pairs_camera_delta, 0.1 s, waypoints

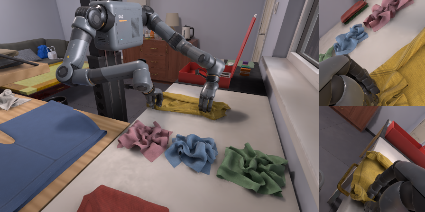R -31 0 901, 6 83 55, 43 -52 74, 0, tips 19 43 120, 25 60 125, 6 59 124, -13 54 121. L 219 13 870, -1 89 46, 40 -42 82, 0, tips 17 -46 120, 25 -59 125, 6 -55 124, -13 -52 121. Base. Camera 1199, 0 -88 -47

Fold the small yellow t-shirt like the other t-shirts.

R: position x=+0 y=-7 z=+0 rotation rx=+0.4 ry=-0.2 rz=+0.2 thumb thumb_x=+3 thumb_y=+25 thumb_z=-13 index index_x=-2 index_y=-20 index_z=-9 middle middle_x=+0 middle_y=-11 middle_z=-5 ring ring_x=+0 ring_y=+0 ring_z=+1 | L: position x=+1 y=-5 z=+0 rotation rx=+0.2 ry=+0.0 rz=+0.0 thumb thumb_x=+4 thumb_y=-24 thumb_z=-13 index index_x=-2 index_y=+21 index_z=-9 middle middle_x=+0 middle_y=+10 middle_z=-4 ring ring_x=+0 ring_y=+1 ring_z=+0 | base forward=+0 left=+0 turn_left=+0.0
